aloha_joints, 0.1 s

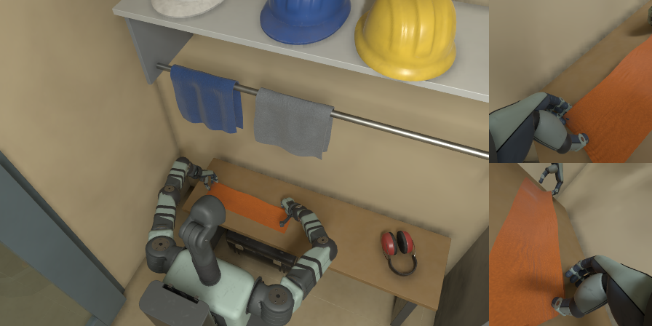R joints 75 19 70 62 16 0 -91, 614 -30 468, 10 11 -99, 69 71 14, 38, tips 13 14 104, 18 65 105, 3 65 105, -11 65 102. L joints 72 34 87 23 48 -31 -94, 598 358 480, -23 -31 -92, -97 17 18, 36, tips 12 -15 104, 18 -63 105, 4 -64 106, -11 -63 102. Torso joints 441. Camera -287 -379 2149, 51 31 -80, 43 -90 -8
[1.261, 0.602, 1.513, 0.403, 0.841, -0.533, -1.641, 0.45, 0.012, -0.015, 0.104, 0.018, -0.063, 0.105, 0.004, -0.064, 0.106, -0.011, -0.063, 0.102, 1.305, 0.327, 1.218, 1.075, 0.277, 0.007, -1.590, 0.48, 0.013, 0.014, 0.104, 0.018, 0.065, 0.105, 0.003, 0.065, 0.105, -0.011, 0.065, 0.102, 0.441]

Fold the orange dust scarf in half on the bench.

[1.261, 0.601, 1.511, 0.398, 0.839, -0.533, -1.639, 0.42, 0.012, -0.015, 0.104, 0.018, -0.062, 0.105, 0.002, -0.061, 0.103, -0.011, -0.067, 0.103, 1.302, 0.330, 1.216, 1.072, 0.276, 0.005, -1.593, 0.56, 0.009, 0.007, 0.105, 0.018, 0.065, 0.105, 0.003, 0.064, 0.105, -0.011, 0.065, 0.102, 0.441]
